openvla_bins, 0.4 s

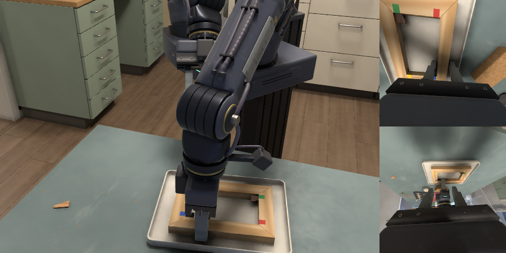R 29 -47 759, -1 99 -16, 100 1 -1, 46. L 22 169 667, -1 85 52, -14 52 -84, 33. Camera 1316, 0 -85 -53

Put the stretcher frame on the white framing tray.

128 128 128 128 128 128 107 128 124 126 128 128 128 102
